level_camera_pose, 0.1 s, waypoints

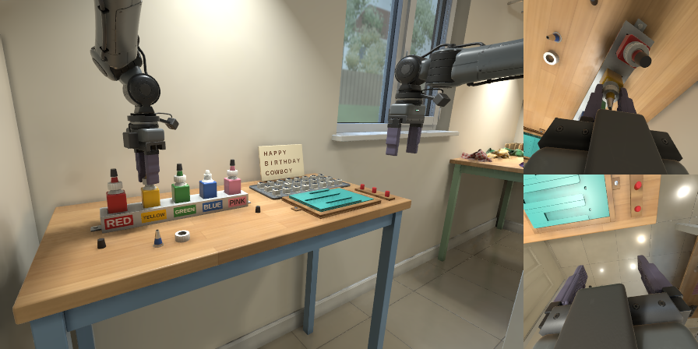R 395 88 730, 0 100 0, 83 0 56, 94. L -279 158 635, 0 100 0, -78 0 63, 30. Base. Camera 269, 0 22 98, 100 -2 0
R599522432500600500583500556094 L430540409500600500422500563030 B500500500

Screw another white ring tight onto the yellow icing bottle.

L430540409500600500423500564022 B499500501
